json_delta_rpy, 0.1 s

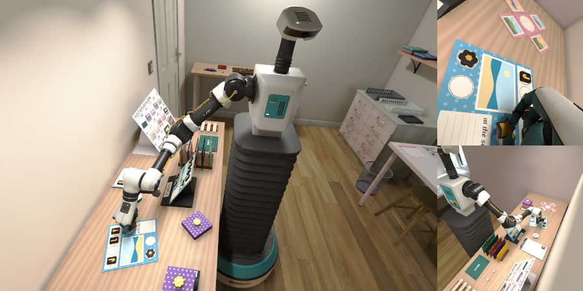R 402 -561 33, -18 -5 -98, 97 -18 -17, 7, tips 17 31 106, 18 62 108, 7 45 63, -10 43 56, -22 42 51. Base. Camera 948 -231 888, -81 0 -59, -6 99 9

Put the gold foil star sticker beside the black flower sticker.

{"arm": {"position": {"x": 4.2, "y": 3.2, "z": -0.4}, "rotation": {"roll": -0.1, "pitch": -0.3, "yaw": 4.0}, "grip": 0.00}}
